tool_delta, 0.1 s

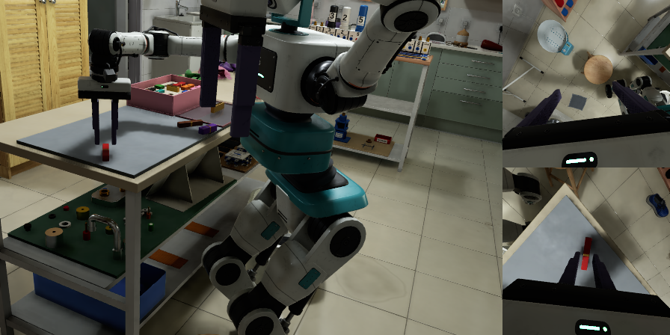R -351 452 1184, 0 100 0, -96 0 -27, 32. L -22 184 638, 0 100 0, -38 0 92, 128. Base. Camera 508, 4 38 92, 99 -10 0

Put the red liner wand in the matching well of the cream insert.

R500500502
